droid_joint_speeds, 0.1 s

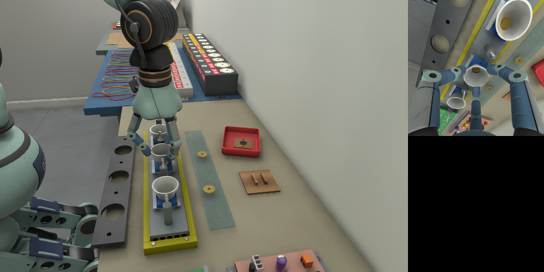R joints 41 17 118 11 38 -32, 296 -277 83, 1 0 -100, 95 -30 1, 43, tips 0 -29 146, 27 15 146, -25 14 146. Torso joints 197. Base. Camera 142 -744 414, 41 75 -52, 88 -47 1

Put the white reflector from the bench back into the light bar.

[-0.01, 0.04, 0.01, 0.01, -0.06, -0.01, 0.80, 0.000, 0.000, 0.000, 0.000, 0.000, 0.000, 0.000, 0.000, 0.000, 0.000, 0.000, 0.000, 0.00]
